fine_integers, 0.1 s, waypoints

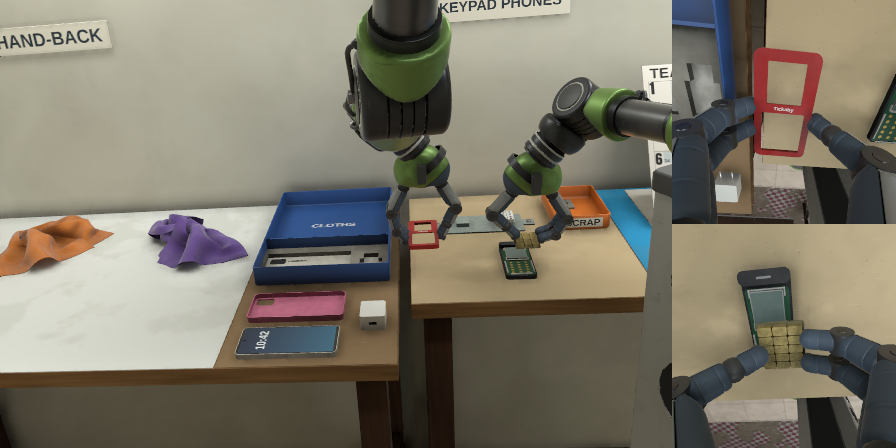R 444 -178 48, 6 1 -100, -51 -86 -4, 25, tips 0 -21 129, 12 21 131, -12 21 131. L 535 -33 67, 0 0 -100, -50 -87 0, 43, tips 0 29 145, 12 -31 146, -12 -31 146. Base. Camera -411 524 573, 84 -35 -40, -42 -90 -9
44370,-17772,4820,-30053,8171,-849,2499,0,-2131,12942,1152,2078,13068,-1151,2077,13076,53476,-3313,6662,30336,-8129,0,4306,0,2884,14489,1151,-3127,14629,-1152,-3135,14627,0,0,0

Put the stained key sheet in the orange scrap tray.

48688,-25866,5379,-30366,8207,-2979,1006,0,-1660,12754,1152,1880,13053,-1151,1827,12971,53551,-3383,6611,30298,-8241,57,2849,0,-554,13069,1152,127,13362,-1152,127,13444,14,3,0
